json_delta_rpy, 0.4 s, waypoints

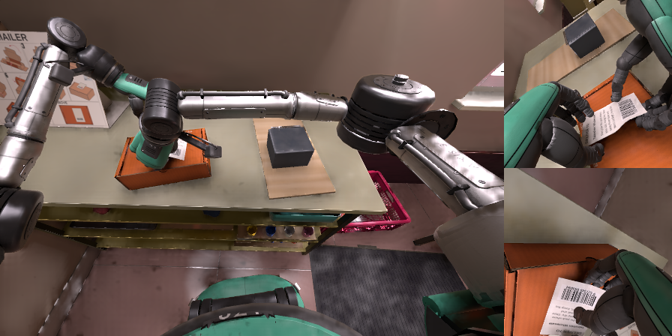R 489 169 106, 80 10 -59, -51 64 -58, 27, tips 15 26 124, 21 68 126, 4 68 125, -13 68 122, -28 69 109. L 556 191 130, -7 1 -100, -7 100 1, 40, tips 15 -20 124, 21 -74 125, 4 -74 125, -13 -75 122, -27 -77 109. Base. Head -7 44. Camera 148 -10 439, 60 -9 -79, -12 -99 2

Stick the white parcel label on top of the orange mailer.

{"right": {"position": {"x": -0.1, "y": 1.0, "z": 0.1}, "grip": 0.34, "thumb": {"thumb_x": -0.2, "thumb_y": 0.0, "thumb_z": -0.5}, "index": {"index_x": 0.2, "index_y": -0.9, "index_z": 0.0}, "middle": {"middle_x": 0.0, "middle_y": 13.9, "middle_z": 1.1}, "ring": {"ring_x": 1.1, "ring_y": 15.1, "ring_z": 1.1}, "little": {"little_x": 3.0, "little_y": 6.0, "little_z": 1.0}}, "left": {"position": {"x": 0.0, "y": 0.0, "z": -0.1}, "rotation": {"roll": -0.1, "pitch": -0.2, "yaw": -0.5}, "grip": 0.42, "thumb": {"thumb_x": 0.1, "thumb_y": 0.2, "thumb_z": 0.0}, "index": {"index_x": 0.1, "index_y": -0.8, "index_z": -0.3}, "middle": {"middle_x": 0.4, "middle_y": -0.7, "middle_z": -0.1}, "ring": {"ring_x": 0.0, "ring_y": -0.4, "ring_z": -0.1}}, "base": {"forward": -0.4, "left": 0.8, "turn_left": 0.0}, "head": {"pan": 0.5, "tilt": -0.1}}
